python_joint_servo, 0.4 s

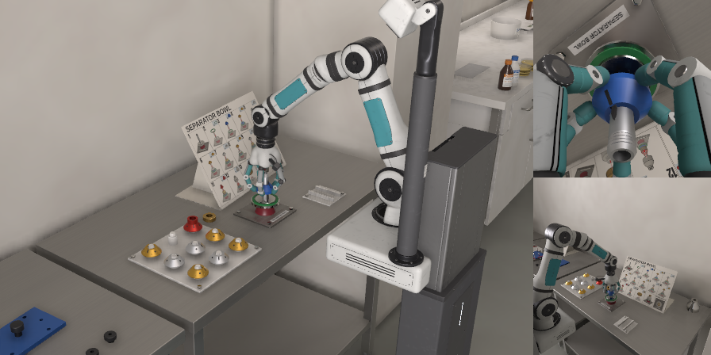R joints 1 17 114 0 48 -3, 531 -4 964, 0 0 -100, 100 5 0, 51, tips 0 -33 146, 32 -10 146, 20 27 146, -20 28 146, -33 -11 146. Torso joints 661. Base. Camera -699 1648 2007, 54 -72 -44, -80 -60 1
arm.servo_j([0.009, 0.298, 1.996, 0.001, 0.846, -0.056])
arm.gripper.move(0.051)
arm.move_thumb(0.000, -0.033, 0.146)
arm.move_index(0.032, -0.010, 0.146)
arm.move_middle(0.020, 0.027, 0.146)
arm.move_ring(-0.020, 0.028, 0.146)
arm.move_little(-0.033, -0.011, 0.146)
torso.move(0.661)
base.move(0.000, 0.000, 0.000)

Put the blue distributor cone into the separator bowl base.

arm.servo_j([0.009, 0.341, 2.012, 0.001, 0.784, -0.056])
arm.gripper.move(0.037)
arm.move_thumb(0.000, -0.024, 0.142)
arm.move_index(0.020, -0.005, 0.142)
arm.move_middle(0.014, 0.016, 0.142)
arm.move_ring(-0.013, 0.017, 0.141)
arm.move_little(-0.022, -0.006, 0.142)
